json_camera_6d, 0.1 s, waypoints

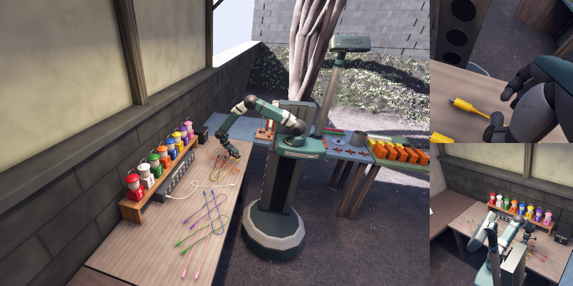R 159 118 1654, 11 74 66, 79 34 -52, 10, tips 17 29 106, 17 65 108, 6 43 74. Base. Camera 1752, 2 -86 -51
{"arm": {"position": [0.159, 0.118, 1.654], "rotation": [0.608, -0.577, 0.546, 0.786, 0.339, -0.517], "gripper": 0.010, "thumb": [0.017, 0.029, 0.106], "index": [0.017, 0.065, 0.108], "middle": [0.006, 0.043, 0.074]}, "base": [0.000, 0.000, 0.000]}

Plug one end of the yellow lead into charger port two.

{"arm": {"position": [0.159, 0.126, 1.660], "rotation": [0.585, -0.571, 0.576, 0.804, 0.312, -0.506], "gripper": 0.010, "thumb": [0.018, 0.028, 0.107], "index": [0.018, 0.065, 0.108], "middle": [0.006, 0.044, 0.074]}, "base": [0.000, 0.000, 0.000]}
